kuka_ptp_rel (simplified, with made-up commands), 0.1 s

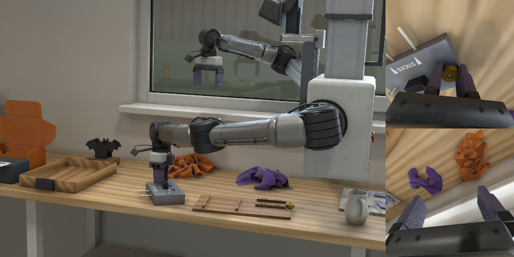R joints 124 52 -105 89 -70 102 -32, 528 -347 389, 1 0 -100, 93 -36 1, 94. L joints 78 -15 -87 32 -101 83 47, 623 -114 52, 0 0 -100, -1 -100 0, 27. Torso joints 425. Base. Camera -89 1671 577, 31 -93 -17, -95 -32 3

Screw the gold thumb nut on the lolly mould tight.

L: PTP_REL {A1 0.14, A2 -0.01, A3 -0.45, A4 0.01, A5 0.41, A6 -0.16, A7 -12.42}
L: GRIP(0.0)
